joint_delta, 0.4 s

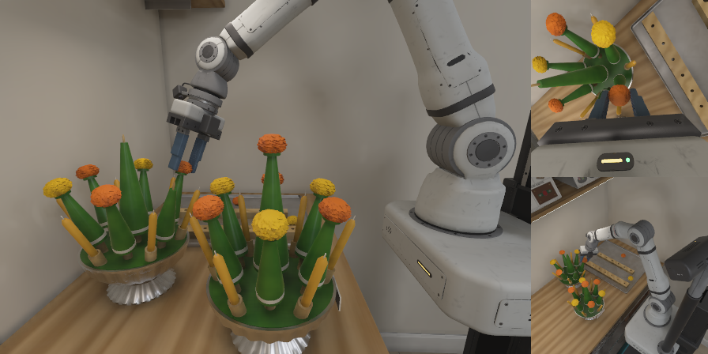R joints 4 22 106 21 36 11, 631 9 1032, 32 19 -93, -44 -84 -32, 38. Torso joints 506. Base. Camera 441 547 1156, 3 -96 -26, -100 -4 0

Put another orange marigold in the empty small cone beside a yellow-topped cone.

R500500500500500500515
